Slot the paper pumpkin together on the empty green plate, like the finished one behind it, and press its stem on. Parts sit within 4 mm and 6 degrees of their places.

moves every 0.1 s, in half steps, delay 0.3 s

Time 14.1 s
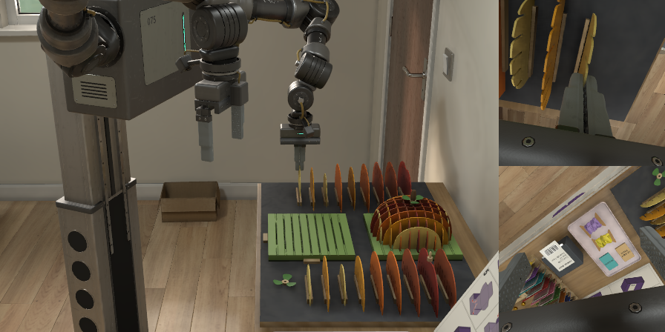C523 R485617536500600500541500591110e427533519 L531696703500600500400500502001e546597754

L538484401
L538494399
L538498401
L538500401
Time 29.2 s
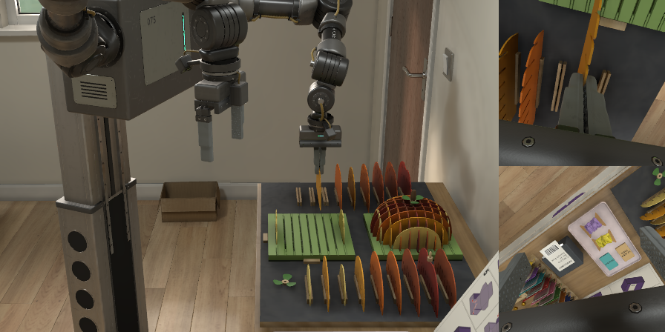C523 R485617535500600500542500591110e427533519 L543693681500600501400500502001e553592734

L515500393e498500398
L516500395
L515500408
L510510434
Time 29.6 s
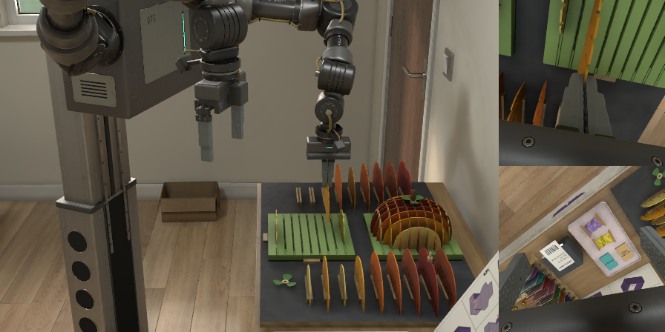C523 R484617536500600500541500591110e427532519 L546694660499600500400499502001e555592713

L504520469
L501516492
hold
L500502502
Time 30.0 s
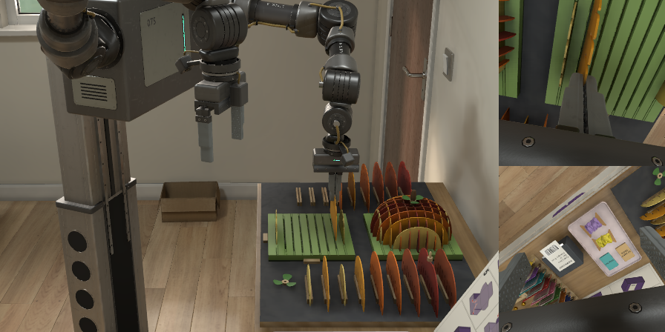C523 R484617535500600500541500591110e427533519 L549695643499600501400499502001e553594696

hold
hold
L500506500
L500514500
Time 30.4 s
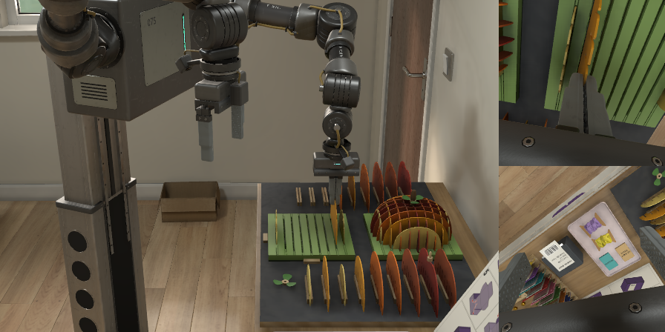C523 R485617536500600500541500591110e427533519 L549697643500600500400500502001e553595694

L500520502
L500520500
L500520500
L500522500
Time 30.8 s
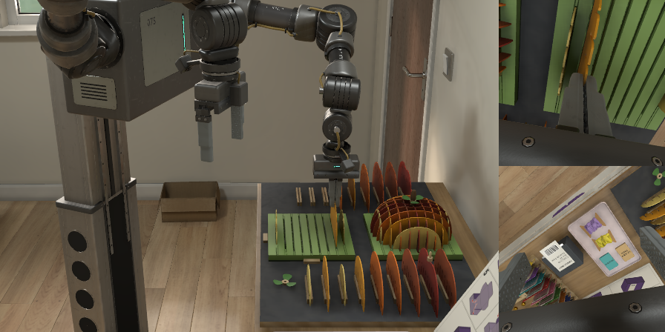C523 R484617536500600500541500591110e427533519 L549698643500600500400500502001e552596694

L500516500
hold
hold
L500504500500500500512
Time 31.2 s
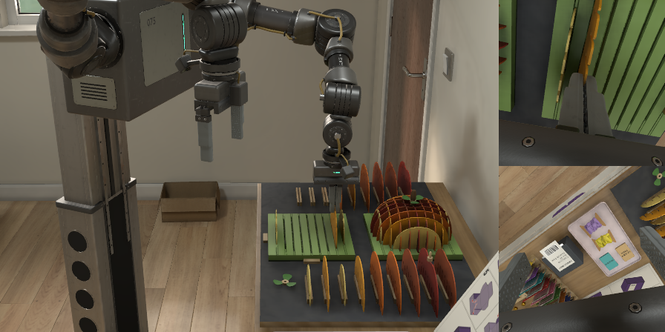C523 R484617535500600500541500591110e427533519 L549702643500600500400500502001e552599693

hold
hold
hold
hold
hold
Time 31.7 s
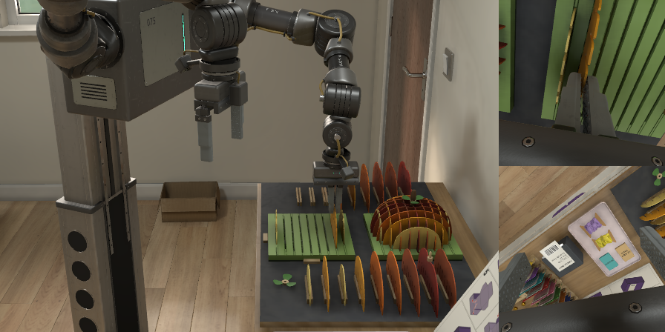C523 R484617536500600500541500591110e427533519 L549703643500600500400500502012e552600693

L500490500
L500474500
L503452512
L510432531e514446535
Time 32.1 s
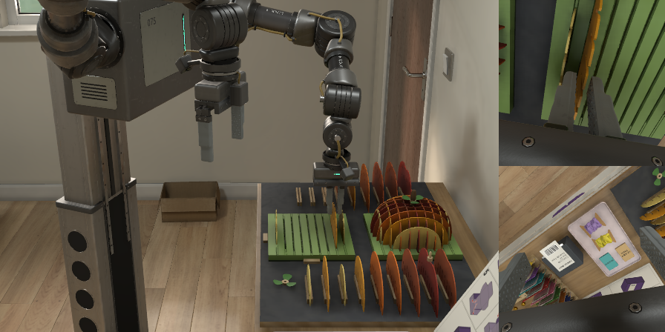C523 R484617536500600500541500591110e427533519 L549703643500600500400500502013e552600693

L519436558500500500513
L527460587
L531488607
L535498611
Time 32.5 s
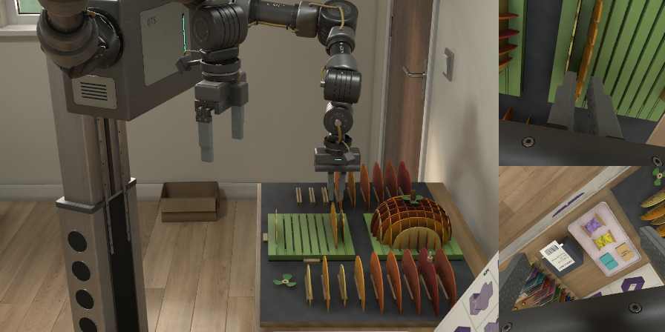C523 R485617535500600500541500591110e427533519 L550692646500600500400500502013e553594697

L535502611e498488601
L533502609e492486600
L533500609e487486596
L533500611
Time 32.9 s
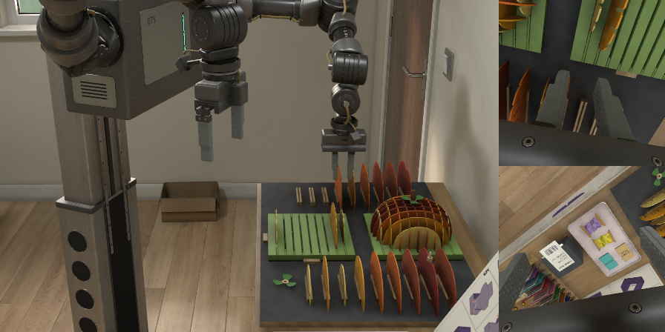C523 R485617536500600500541500591110e427533519 L557689667500600500400500502026e555589717

L533502607
L533510605
L526522580
L515532544
